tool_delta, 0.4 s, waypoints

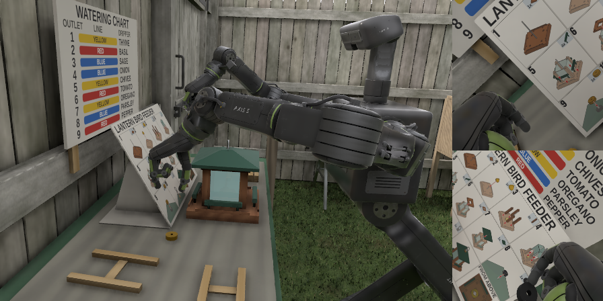R -96 197 1223, -1 100 0, -91 -1 -42, 11, tips 18 28 106, 18 64 108, 6 45 63, -10 42 56, -22 41 51. L -118 294 764, 0 100 1, 97 0 -24, 27, tips 15 -18 124, 15 -76 125, 6 -43 74, -10 -40 66, -21 -39 60. Base. Camera 1271, 1 26 97, 100 -4 0

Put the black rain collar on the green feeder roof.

R655502498500501499489t500502498i501495498m500500500r500500500l501499500 L500500500500500500501t500500500i500500500m500500500r500500500l500500500 B500500500
